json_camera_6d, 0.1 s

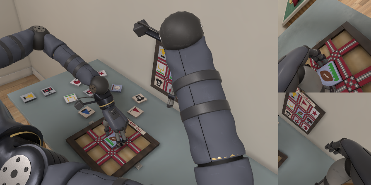R 113 -1 566, -7 78 62, 64 -44 63, 96, tips 15 -12 123, 21 106 124, 4 106 125, -13 107 122, -28 104 102. L -100 183 868, -8 79 61, -71 -48 52, 56, tips 15 -8 125, 24 -79 126, 6 -79 125, -10 -41 61, -22 -40 55. Camera 721, 7 -78 -62
{"right": {"position": [0.113, -0.001, 0.566], "rotation": [-0.767, -0.439, 0.468, 0.638, -0.445, 0.629], "gripper": 0.096, "thumb": [0.015, -0.012, 0.123], "index": [0.021, 0.106, 0.124], "middle": [0.004, 0.106, 0.125], "ring": [-0.013, 0.107, 0.122], "little": [-0.028, 0.104, 0.102]}, "left": {"position": [-0.100, 0.183, 0.868], "rotation": [-0.704, 0.392, -0.592, -0.706, -0.476, 0.524], "gripper": 0.056, "thumb": [0.015, -0.008, 0.125], "index": [0.024, -0.079, 0.126], "middle": [0.006, -0.079, 0.125], "ring": [-0.010, -0.041, 0.061], "little": [-0.022, -0.040, 0.055]}}

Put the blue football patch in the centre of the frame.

{"right": {"position": [0.113, -0.001, 0.566], "rotation": [-0.767, -0.439, 0.468, 0.638, -0.445, 0.629], "gripper": 0.096, "thumb": [0.015, -0.012, 0.123], "index": [0.021, 0.106, 0.124], "middle": [0.004, 0.106, 0.125], "ring": [-0.013, 0.107, 0.122], "little": [-0.028, 0.104, 0.102]}, "left": {"position": [-0.100, 0.179, 0.865], "rotation": [-0.704, 0.392, -0.592, -0.706, -0.476, 0.524], "gripper": 0.070, "thumb": [0.015, 0.000, 0.125], "index": [0.024, -0.090, 0.126], "middle": [0.006, -0.090, 0.125], "ring": [-0.010, -0.041, 0.061], "little": [-0.022, -0.040, 0.056]}}
